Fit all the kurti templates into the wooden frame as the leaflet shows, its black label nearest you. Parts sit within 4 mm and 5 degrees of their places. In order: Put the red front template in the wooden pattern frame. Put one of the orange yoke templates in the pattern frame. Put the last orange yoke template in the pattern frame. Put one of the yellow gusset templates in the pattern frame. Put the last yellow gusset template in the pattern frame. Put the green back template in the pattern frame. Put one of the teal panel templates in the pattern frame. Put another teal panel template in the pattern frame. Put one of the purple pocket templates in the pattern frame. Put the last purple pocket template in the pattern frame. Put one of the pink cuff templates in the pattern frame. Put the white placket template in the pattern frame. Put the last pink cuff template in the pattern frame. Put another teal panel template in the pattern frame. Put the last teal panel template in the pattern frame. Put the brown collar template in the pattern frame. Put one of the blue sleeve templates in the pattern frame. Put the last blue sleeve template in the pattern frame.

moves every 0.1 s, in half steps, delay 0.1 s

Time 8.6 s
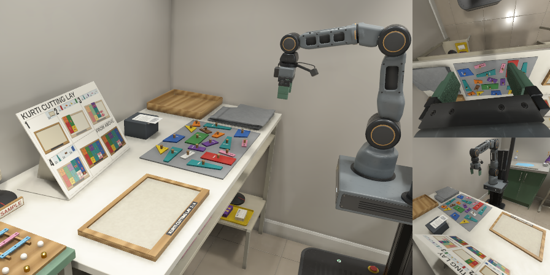C524 R579603596500600501468501405094e655542559

hold
B501500502
B503500509
B505500519
B508500529
B510500537
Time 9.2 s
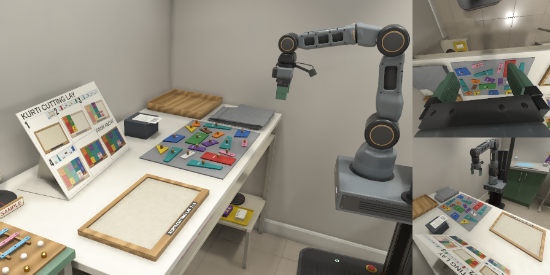C524 R575603592500600501473500404094e652542559

R498500499 B513501544
B515501552
R499500498 B517501558
B519501563
B521501569
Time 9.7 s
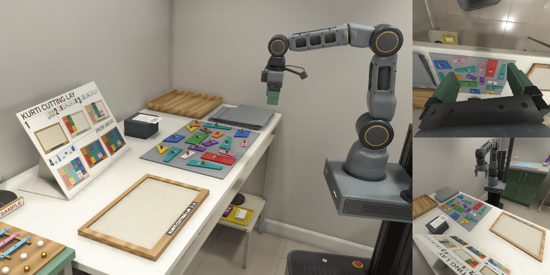C524 R560603572500600501493501400094e643542555

B522502574
B523502578
B523502579
B524502580
B524502581
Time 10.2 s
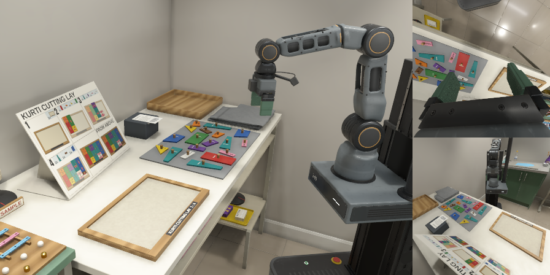C524 R547603539499600500522501403094e630542548

B524502581
B523502579
B522502576
B521502572
B520502568
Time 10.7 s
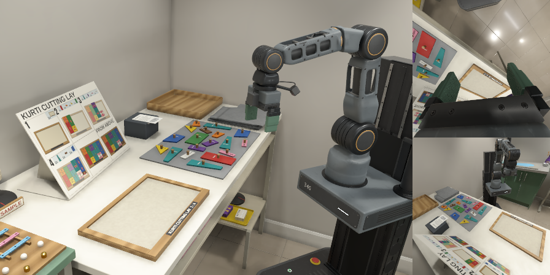C524 R543603504499600500550501413094e621542536

B519502563
B517501556
B515501548
B513501542
B510501535
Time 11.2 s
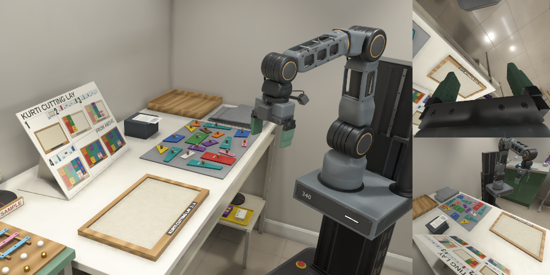C524 R547603477499600500568501426094e616542527

R499500502 B507501527
B505501518
R499500502 B502501509
B502501499
B504501489
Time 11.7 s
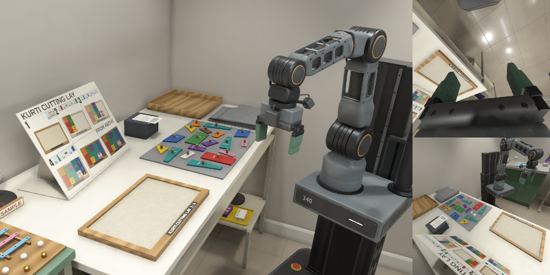C524 R549603473499600500571501429094e616542524

B508501477
R498500499 B512500465
R498500501 B516500454
B519500445
B521499436
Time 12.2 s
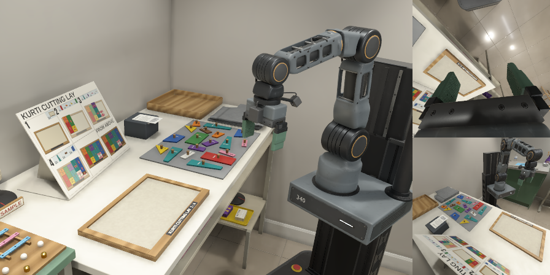C524 R536603479499600500562501421094e608542522

B524499428
R499500502 B526498422
B528498417
B529498414
B530497414
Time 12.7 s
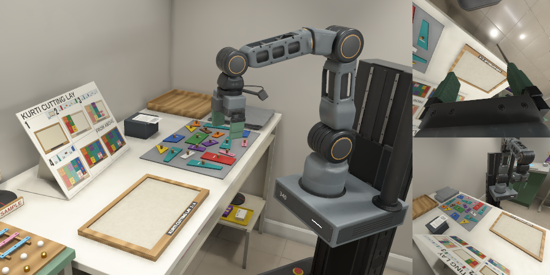C524 R509603502499600500535501406094e593542521

B530497413
B529497416
B528497421
B526497426
B524498433
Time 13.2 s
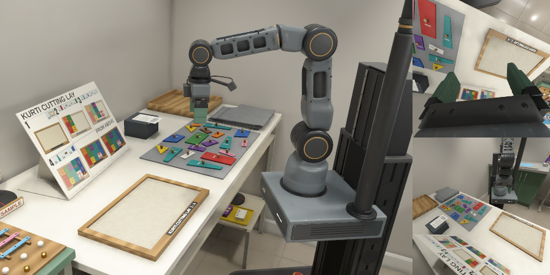C524 R492603530500600500507501400094e577542524

B522498442
B519498450
B515498459
B511499470
R501500498 B508499482
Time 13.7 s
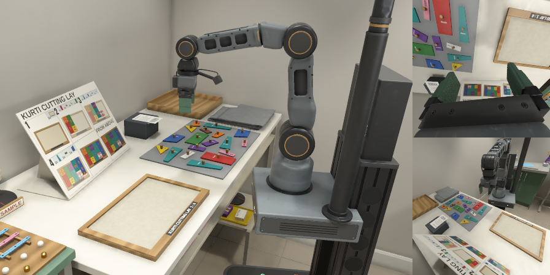C524 R486603547500600500491500400094e568542528

R499500498 B504499492
hold
hold
hold
hold
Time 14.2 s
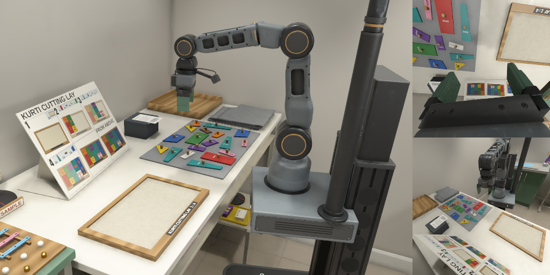C524 R485603548500600501490501401094e567542528

R508512507500506500460 B500500500
R518528516500512500460
R532548526500520500460
R541564536500528500500
R550578542500534500500
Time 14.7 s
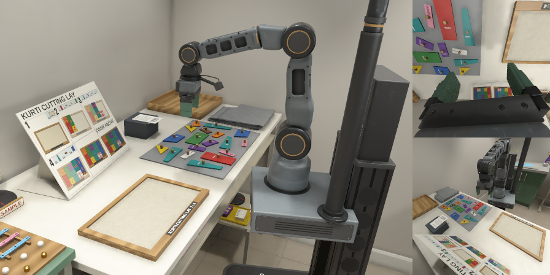C524 R491613553500600500475500403094e569541528

R556588548500538500500
R560592552501540498500
R560592552501540498500
R560592550501540498460
R558588549500538500460
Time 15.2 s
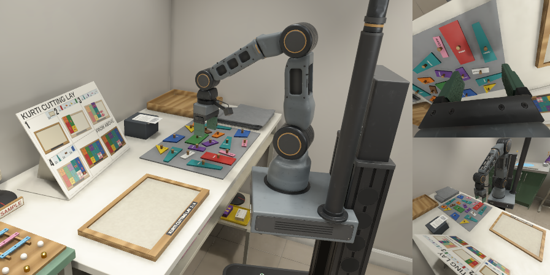C524 R508641568500600500439500421062e568542531

R550574542502534501460
R538560532502526499468
R525540522501518498500
R514524515500510500500
R508510507
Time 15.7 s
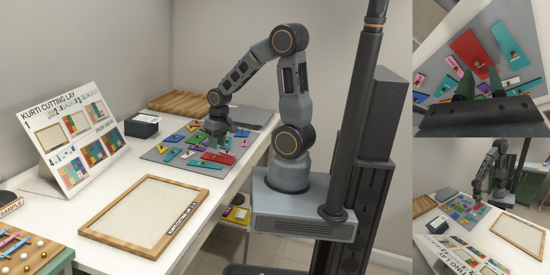C524 R516653575500600500425500433025e563543537

hold
hold
R504518501
R508538500
R508538502
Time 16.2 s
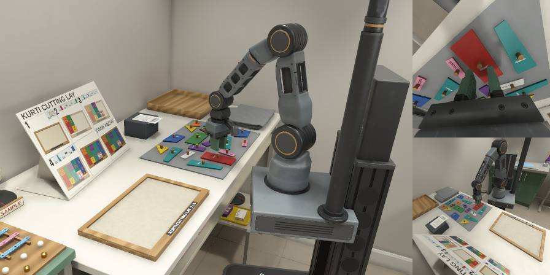C524 R517657575500600500426500433025e560544539

R504526501
R500520500
R500518500
R500512500
hold
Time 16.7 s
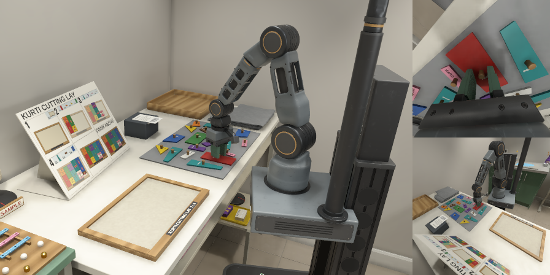C524 R518663576500600500426500433025e557545542

hold
hold
R500500500500500500475
hold
hold
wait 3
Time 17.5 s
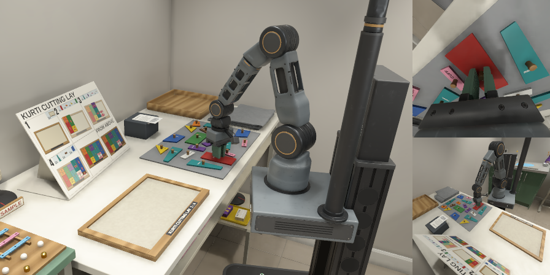C524 R518663576500600500426500433011e557545542

hold
hold
R500486500
R500464500
R496458493500496500500
R491470481500484500500
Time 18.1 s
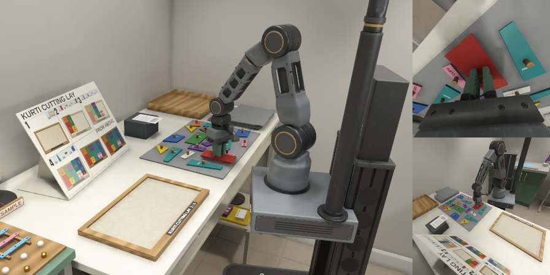C524 R518657575500600500426500432010e561544539

R481480461500470500500
R470482439500454500500
R462484419500440500500
R454486404500430500500
R450488397500426500500
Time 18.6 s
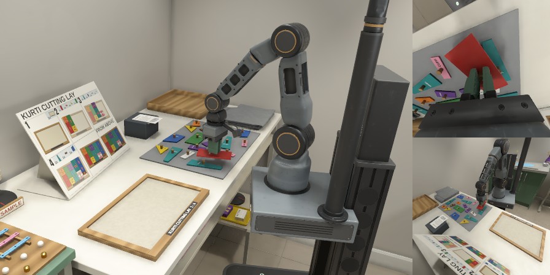C524 R510652560500600501458501409010e564542532

R449488393498424499500
R447490392498422501500
R447492392498422501500
R447494392498422499500
R449494393498422499500
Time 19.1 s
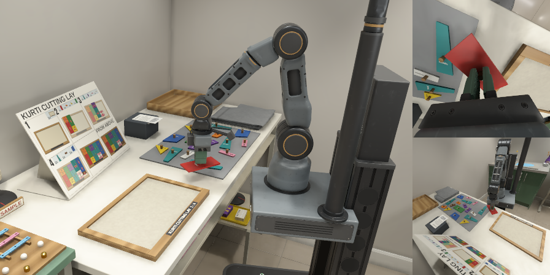C524 R497650531500600501528501404010e559543526

R447494392498424501500
R447496392498424501500
R447498392498422499500
R447498392498422499500
R447498392498422501500
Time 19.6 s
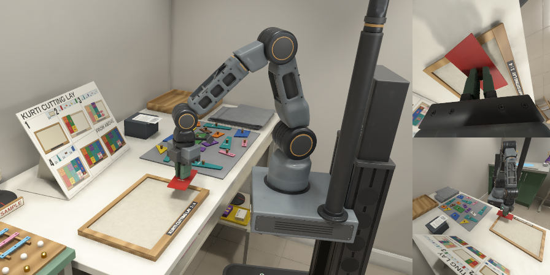C524 R483648501500600501585500447010e547547518

R447500392498422501500
R445500391500424500500
R445502391500424500500
R447504392498422501500
R447506392498422501500
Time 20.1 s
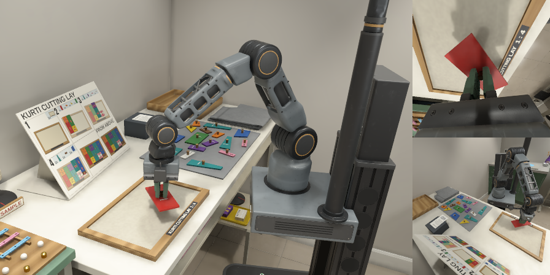C524 R470648472500600501599500516010e534557504

R451510401498430501500
R460512419498442499500
R471512443498458499500
R481512467498472501500
R488520484499484502500
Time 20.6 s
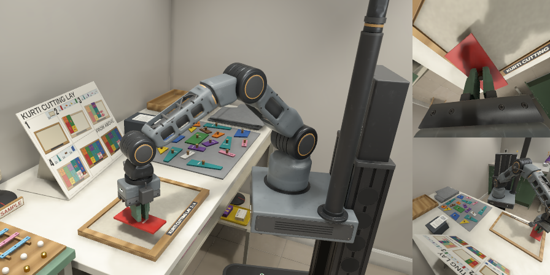C524 R460651450500600500576500564010e525569493

R495532494
R499534498500500500500
R500518500
hold
hold
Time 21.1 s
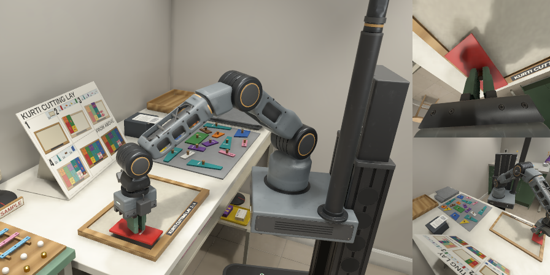C524 R459657449499600500574501568010e524572491

hold
R499500502
R499504504
R496508505500502500500
R496510505
R497508503
R499506502
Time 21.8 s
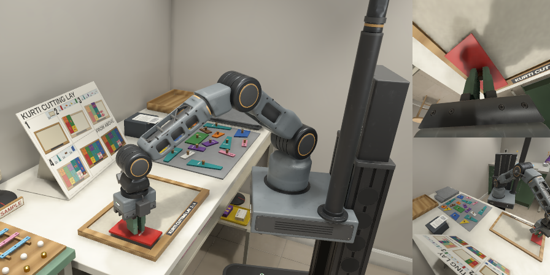C524 R458659450500600500574501567010e523573492

R500506500
R501506498
R501506496
R501506496
R501506498
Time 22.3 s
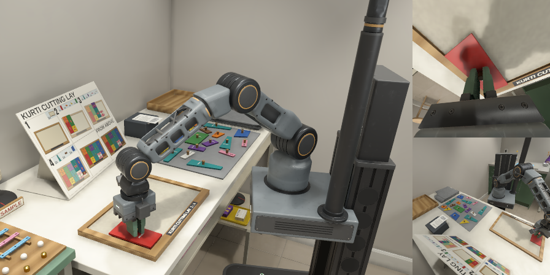C524 R458661449500600500574501567010e522574491

R500504500
R500502500
hold
hold
R500500500500500500515
hold
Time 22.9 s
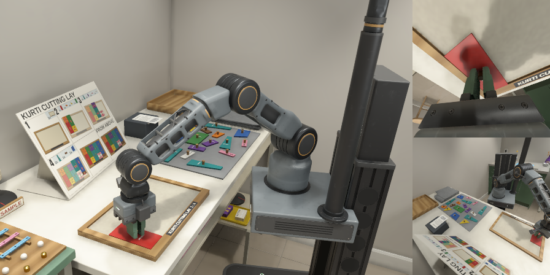C524 R458661449499600500574501567010e522574491

hold
hold
hold
hold
R500490500
R500470500
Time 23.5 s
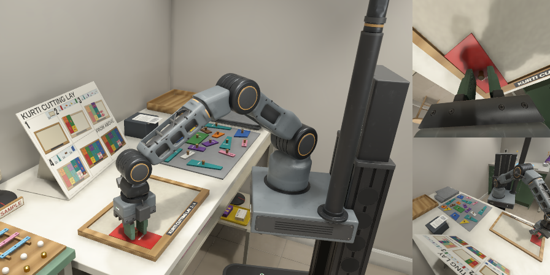C524 R458661449499600500574501567025e522574491

R502462509500504500500
R505472525500510500500
R508484548500520500500
R513488573500530500500
R518490598500538500500
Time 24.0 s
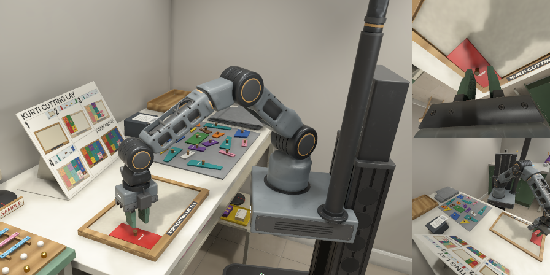C524 R460654459499600500583501556025e526566497

R521490615501544498500
R522492622501548498500
R523494624500550500500
R523496624500550500500
R522496626501550498500
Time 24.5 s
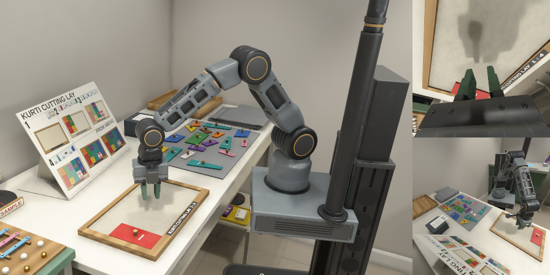C524 R465652488499600499598501519025e533555513

R522496626501550498500
R522496626502548501500
R522498626502548499500
R522500626501550498500
R522500626500550500500
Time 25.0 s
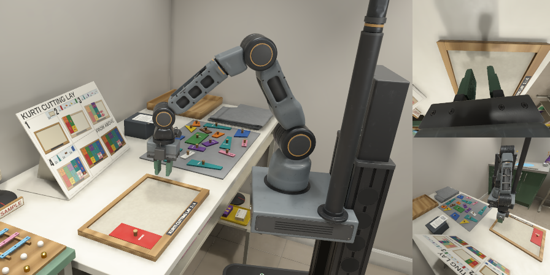C524 R471651522500600499596500473025e539550526

R522498626502550501500
R520500625502550499500
R520500625501548498500
R522500626501548498500
R522500626502550499500
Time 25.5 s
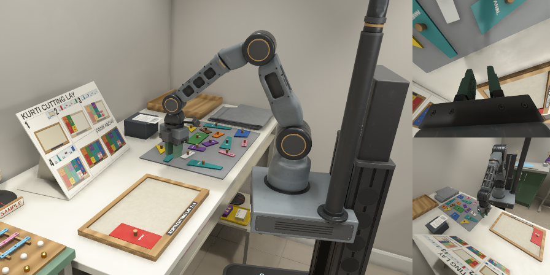C524 R477651556500600499574499432025e541550538

R520502627502550499500
R520502627502550501500
R522504628500550500500
R522504628501548498500
R522504628502548499500
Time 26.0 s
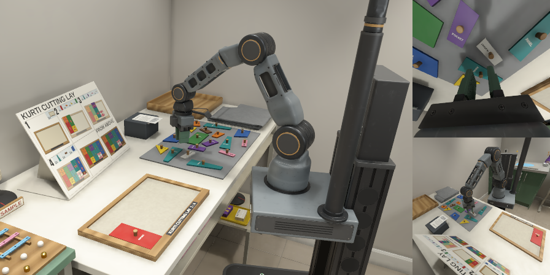C524 R483652590500600499535499406025e540555552

R522504628502550499500
R522504628502550501500
R520506627500550500500
R520506627501550498500
R522506628502548499500
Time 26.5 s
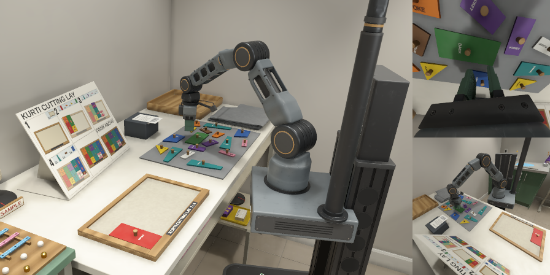C524 R489653625500600499488499401025e538566570

R522508628502548501500
R522510626502550501500
R520514615500546500500
R515514594500536500500
R511512568502526499500
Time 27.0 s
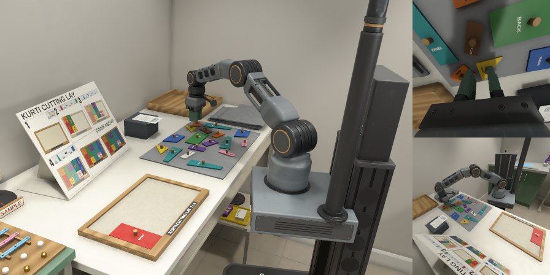C524 R495656659500600499445499417025e538589588

R506512544502518499500
R502508521
hold
R499500502500500500500
hold
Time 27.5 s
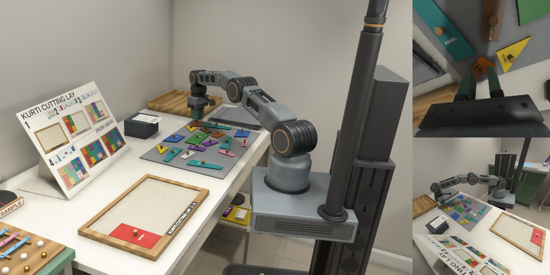C524 R496658665500600500438500422025e537599592

R500502500
R502502499
R507502498502500501500
R508506500
R506514500
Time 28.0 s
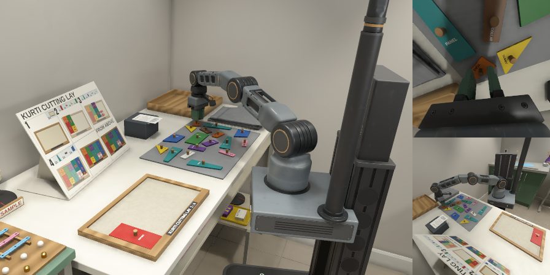C524 R496658665500600500438500422025e538597592

R502522501
R500522500
R500516500
hold
hold
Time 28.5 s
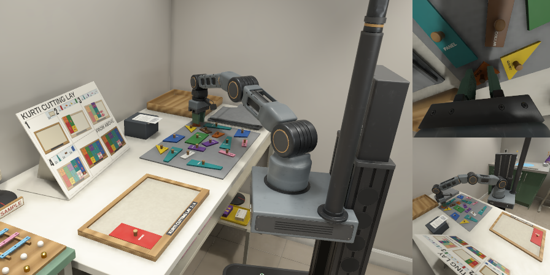C524 R497663665500600501438500422025e538598592

hold
R500500500500500500475
hold
hold
hold
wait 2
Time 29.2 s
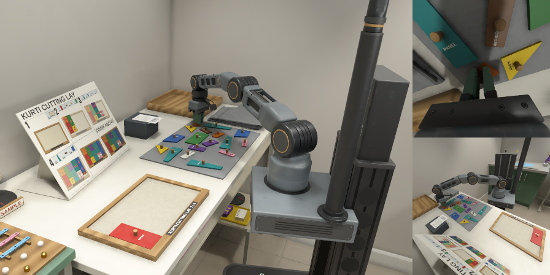C524 R497663665500600500438500422010e538598592

R500488500
R500466500
R497456491
R493468475500502500500
R487482452500504500500
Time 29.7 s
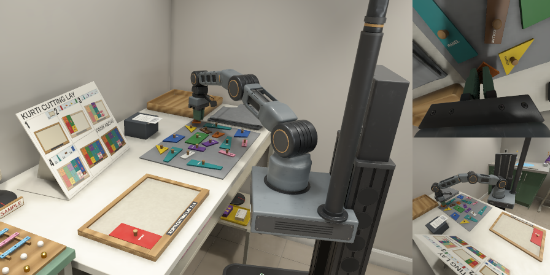C524 R497656664500600501438500422010e538592590

R480488429498506499500
R474486406498506499500
R469488390500506500500
R468488379500508500500
R466492377498508499500
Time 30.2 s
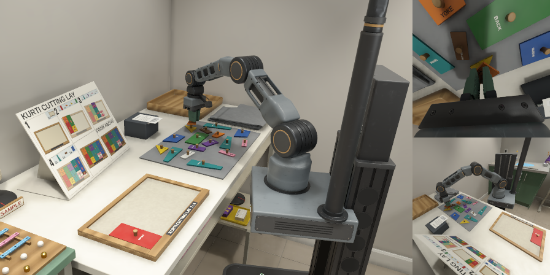C524 R489652637500600501433501426010e538570574

R466494379498508499500
R466494379498508499500
R466494379498508499500
R466494379498508499500
R466496379500508500500
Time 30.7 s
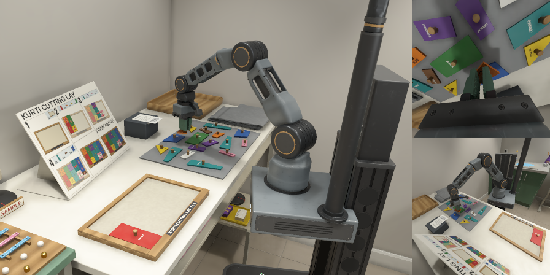C524 R480651604500600501427500431010e537558557

R466496379500508500500
R466496379498508499500
R466498379498508499500
R466498379498508499500
R464498378498508499500
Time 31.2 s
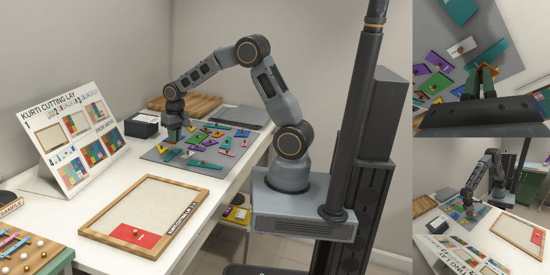C524 R472650574500600501423501436010e537553542

R464498378498508499500
R463498380500508500500
R464498378500508500500
R464500378498508499500
R463500380498508499500
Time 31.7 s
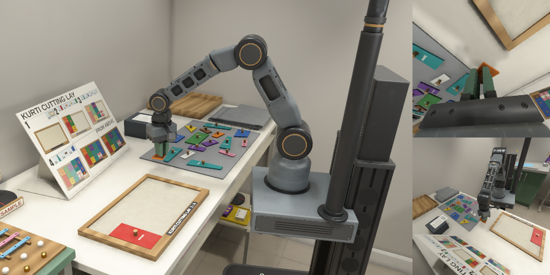C524 R463649541500600501418501442010e533554530

R463500380500508500500
R462500378500508500500
R462502378498508499500
R464502378498508499500
R464502378499508502500
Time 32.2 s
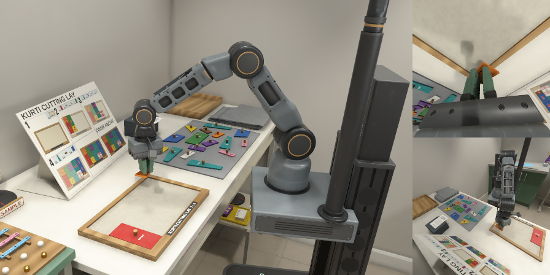C524 R454649508501600501414501449010e526559517

R464504378499508502500
R464506378498508499500
R462506378498506499500
R462506378500506500500
R467508390500508500500
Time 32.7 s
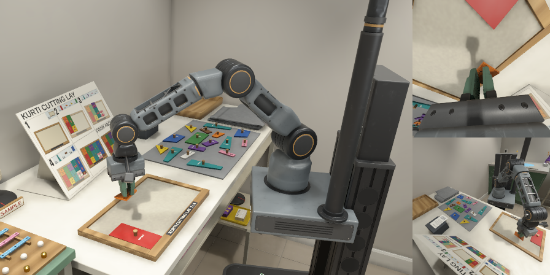C524 R445650474500600501411501455010e518573501

R473512410
R481512438498504501500
R489512461
R491518481500502500500
R496532493
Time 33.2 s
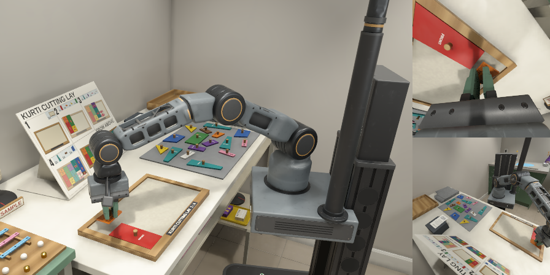C524 R440654455500600500409500459010e513586493

R499532498
R500516500
hold
R499500502
hold
hold
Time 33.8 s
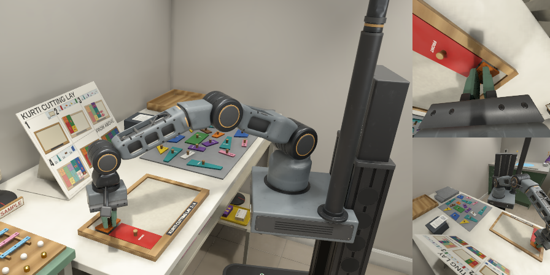C524 R439658455500600500409500459010e512588493

hold
R501504502
R501508504500498500500
R499508504
R498508501
R501508498
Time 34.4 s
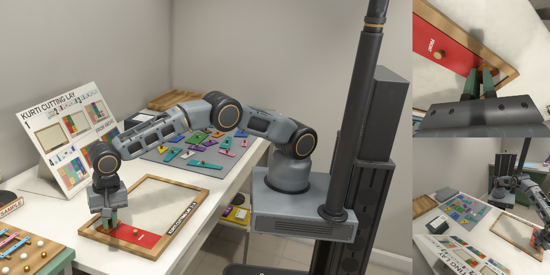C524 R439660455500600501409501459010e512588493

R501506496
R501506496
R501506498
hold
hold
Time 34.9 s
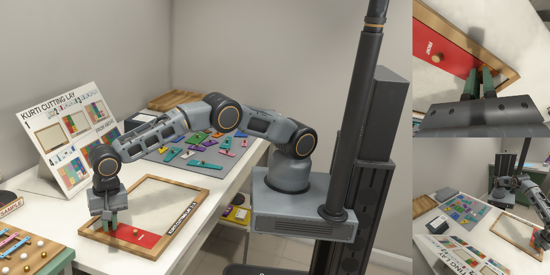C524 R439661455500600501409500459010e512589492

R500504500500500500515
hold
hold
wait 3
R500488500
R500468500
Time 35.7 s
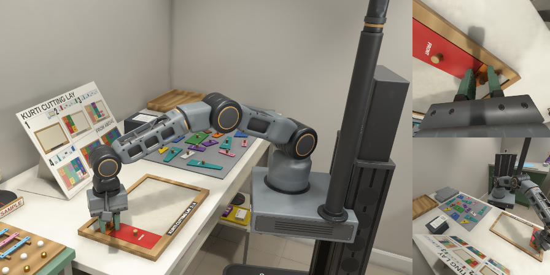C524 R439662455500600501409500459025e512588492

R503462509
R511472524500496500500
R522484546500494500500
R531486570500490500500
R541488592500488500500
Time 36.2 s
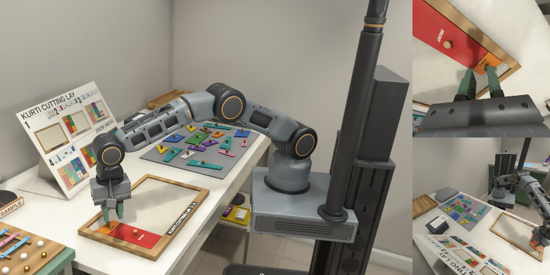C524 R443654464500600500411500454025e516576498

R549490609500486500500
R554492617500486500500
R555494621501484498500
R555496621501484498500
R553496621500484500500
